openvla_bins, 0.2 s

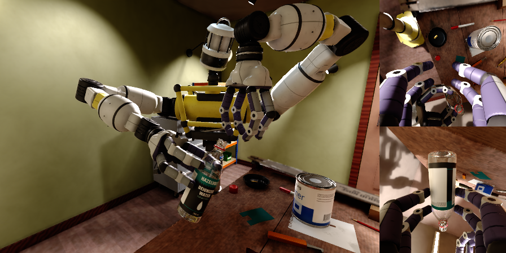R 39 139 551, 64 37 -67, 63 24 74, 64, tips 30 -45 234, 29 45 234, -29 46 234, -29 -45 234. L 194 17 664, -1 98 19, 47 17 -86, 53, tips 29 40 235, 29 -39 235, -29 -39 234, -29 40 235. Camera 396, 0 -98 -19

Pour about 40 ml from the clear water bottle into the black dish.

139 127 153 134 126 148 63 128 128 128 128 128 128 128 128 128 128 128 128 131 117 125 128 128 128 67 128 128 128 128 128 128 128 128 128 128 128 128
